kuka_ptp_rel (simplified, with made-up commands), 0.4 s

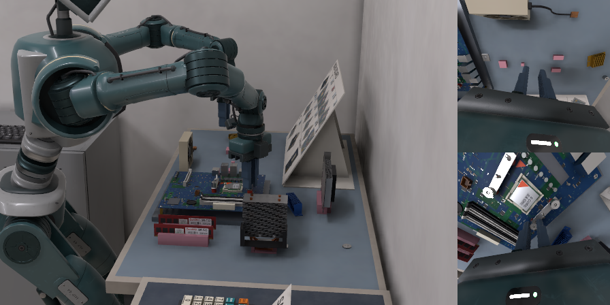R joints 109 30 -124 101 -77 64 115, 458 -140 62, 0 0 -100, 80 60 0, 13. L joints 97 45 -97 105 94 -87 -150, 454 189 125, 1 0 -100, 49 87 1, 21. Torso joints 343. Base. Camera 101 -1721 708, 18 93 -33, 98 -19 0

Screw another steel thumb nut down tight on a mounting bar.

R: PTP_REL {A1 2.69, A2 -1.89, A3 -4.00, A4 -0.17, A5 2.96, A6 -2.92, A7 44.42}
R: GRIP(8.2)
L: PTP_REL {A1 -0.06, A2 -0.01, A3 -0.03, A4 -0.01, A5 -0.05, A6 0.05, A7 0.00}
